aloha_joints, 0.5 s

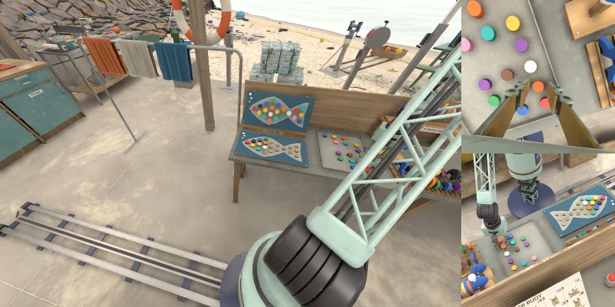R joints 77 53 90 0 37 -6, 226 -842 36, 0 0 -100, -95 -33 0, 45. Torso joints 163. Base. Camera 51 173 772, 60 -32 -73, -46 -89 0
[1.341, 0.930, 1.570, -0.003, 0.645, -0.101, 0.25, 0.163, 0.000, 0.000, 0.000]

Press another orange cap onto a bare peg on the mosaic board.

[1.342, 0.932, 1.571, 0.001, 0.641, -0.105, 0.00, 0.163, 0.000, 0.000, 0.000]
